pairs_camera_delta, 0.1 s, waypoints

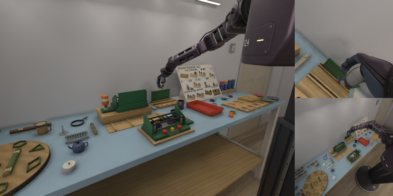R 100 -81 1038, 0 96 29, -53 -24 81, 14, tips 13 26 104, 20 53 105, 5 53 105, -9 34 56, -18 33 50. Base. Camera 355, -1 -96 -29

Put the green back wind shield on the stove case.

position x=+17 y=-17 z=+32 rotation rx=+0.3 ry=+1.8 rz=+0.2 grip=-1 thumb thumb_x=+0 thumb_y=+0 thumb_z=+0 index index_x=+0 index_y=+0 index_z=+0 middle middle_x=+0 middle_y=+0 middle_z=+0 ring ring_x=+0 ring_y=+0 ring_z=+0 little little_x=+0 little_y=+0 little_z=+0 | base forward=+0 left=+0 turn_left=+0.0
